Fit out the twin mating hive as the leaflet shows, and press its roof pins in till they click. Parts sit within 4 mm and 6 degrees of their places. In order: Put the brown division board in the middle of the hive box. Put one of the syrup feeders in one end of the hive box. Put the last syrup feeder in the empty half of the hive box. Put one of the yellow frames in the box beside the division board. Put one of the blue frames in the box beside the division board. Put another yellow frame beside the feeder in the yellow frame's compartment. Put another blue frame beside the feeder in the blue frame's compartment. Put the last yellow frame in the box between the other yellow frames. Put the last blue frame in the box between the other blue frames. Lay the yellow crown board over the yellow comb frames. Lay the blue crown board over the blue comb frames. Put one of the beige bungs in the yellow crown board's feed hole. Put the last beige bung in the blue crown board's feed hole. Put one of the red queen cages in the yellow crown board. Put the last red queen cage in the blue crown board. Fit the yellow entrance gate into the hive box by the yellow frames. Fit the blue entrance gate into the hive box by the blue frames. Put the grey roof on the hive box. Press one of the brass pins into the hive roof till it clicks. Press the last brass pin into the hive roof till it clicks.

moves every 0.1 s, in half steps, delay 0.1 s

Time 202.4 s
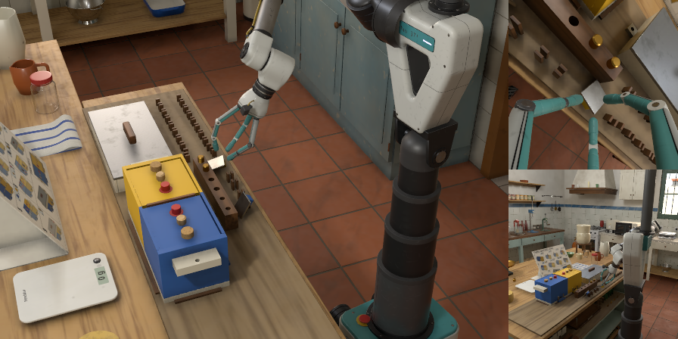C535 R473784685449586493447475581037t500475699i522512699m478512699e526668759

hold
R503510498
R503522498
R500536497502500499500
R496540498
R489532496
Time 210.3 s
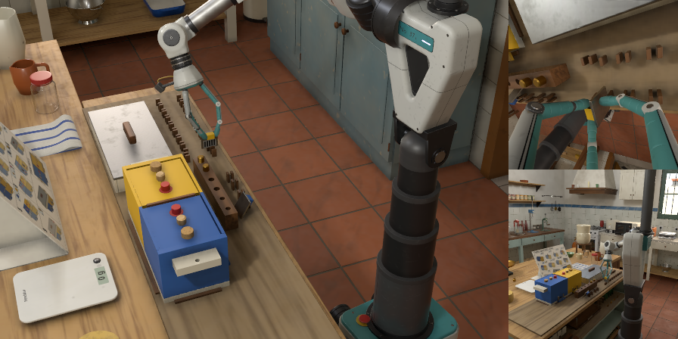C535 R460781701529589465539522589023t500488698i516509699m478510702e515677753

R505502494508500504500
R504504495508500504500
R505504494508500504500
R505504494510500503500
R505504494510500503500
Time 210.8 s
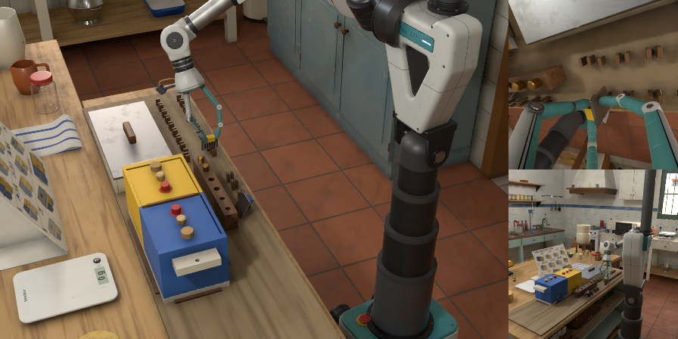C535 R460783700527592470538518591023t500488698i516509699m478510702e515677753

R504504495510500503500
R505504494508500504500
R505504494508500504500
R505502496508500504500
R505500496
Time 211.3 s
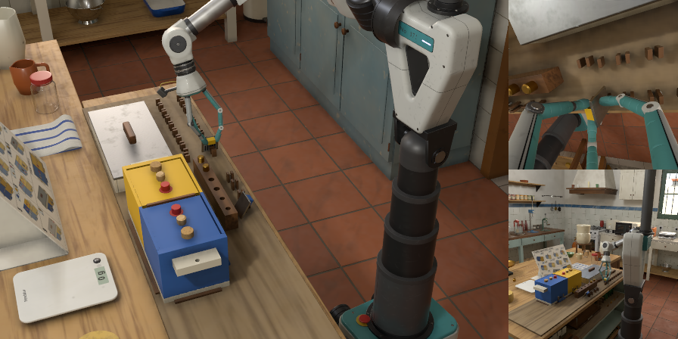C535 R460785699525594476538513592023t500488698i516509699m478510702e515677753

hold
hold
hold
Rt500491500i504502500m492504500
Rt500492499m489506500
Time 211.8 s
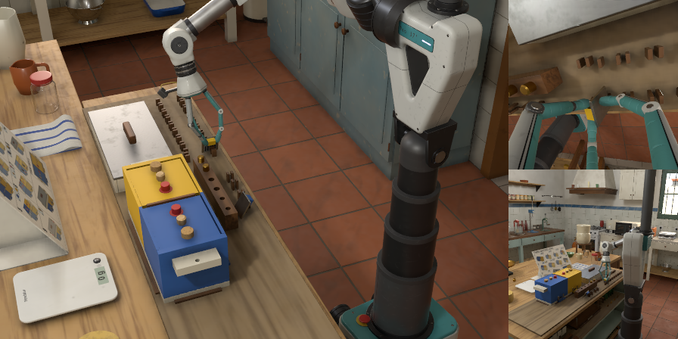C535 R460785699524594477538512592025t500487698i516509699m477510702e515677753

Rt500493498i503502500m489507500
Rt500494500m495505499
Rt500497502m501501499
Rm504500498
hold
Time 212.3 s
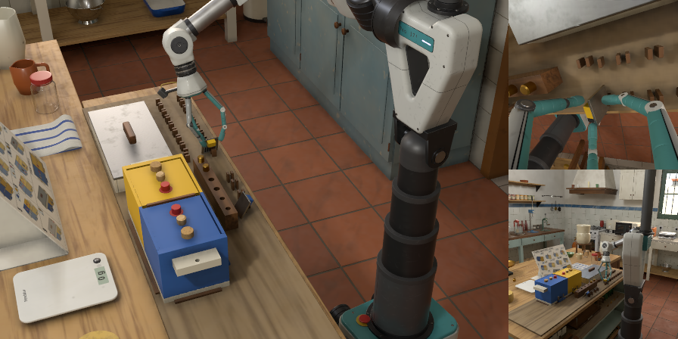C535 R460785699524594477538512592040t500477699i519511700m469517701e515677753

hold
hold
hold
R505484496t500497500i502502500m505497500
R505468494
R506444491503502500500i502501500m505497500
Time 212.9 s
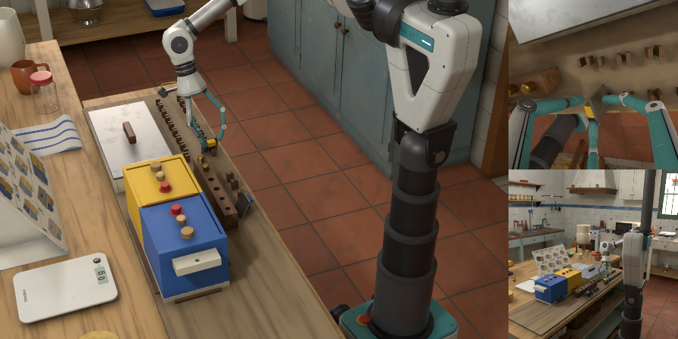C535 R460783699524594477538512592039t500475699i521512700m475515700e515676753

R507430490504504502500m504498500
R509436488512518503500
R512454486524534505500
R518482484537556509500
R519500478547574515500
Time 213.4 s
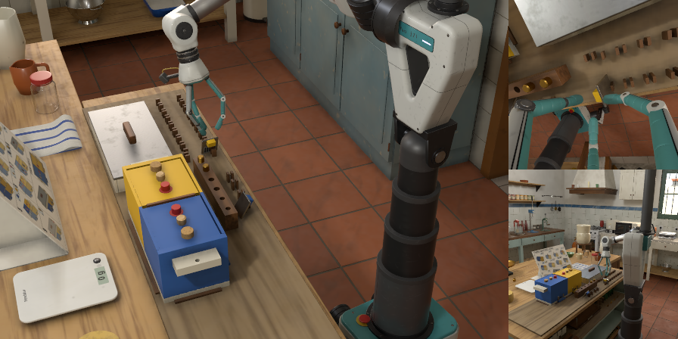C535 R462773697519597486553503585037t500475699i522512700m479513700e518673755

R520512477550586522500
R521516474550592530500
R521518474548594536500
R521518474542594541500
R519516475537588545500
